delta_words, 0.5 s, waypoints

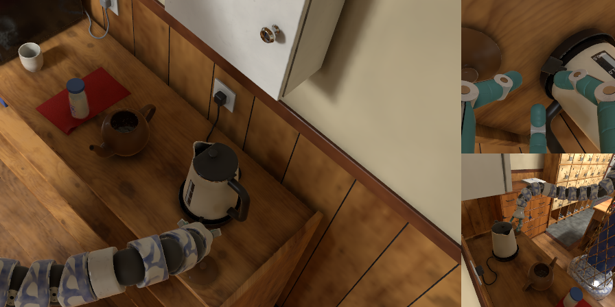R 57 1371 610, 13 86 49, 19 -51 84, 39, tips 0 -28 147, 24 14 147, -24 14 146. Camera 1459, 9 84 54, 99 -10 0

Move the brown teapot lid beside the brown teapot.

R right 15 up 24 near 60 tipnear 30 ccw 7 tipleft 6 close 1t500500500i500500500m500500500
